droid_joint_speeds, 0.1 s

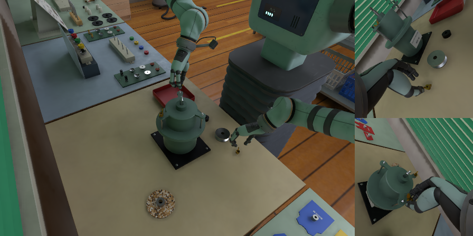R joints 83 53 -91 123 63 -71 101, 425 -70 228, 0 0 -100, 92 39 0, 6, tips 13 29 104, 21 47 106, 5 48 105. L joints 46 61 -95 128 17 -61 98, 303 155 59, 0 -1 -100, -86 50 0, 26, tips 13 -20 105, 20 -59 105, 5 -58 105. Torso joints 356. Base. Camera 761 421 686, -38 -57 -73, -84 54 2

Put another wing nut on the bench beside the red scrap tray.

[-0.25, 0.46, -0.02, -0.02, -0.24, 0.51, -0.59, 1.00, 0.000, 0.000, 0.000, 0.000, 0.000, 0.000, 0.000, 0.000, 0.000, 0.44, 0.26, 0.17, 0.50, 0.72, -0.23, -0.14, 0.68, 0.000, 0.000, 0.000, 0.000, 0.000, 0.000, 0.000, 0.000, 0.000, 0.000, 0.000, 0.000, 0.00]
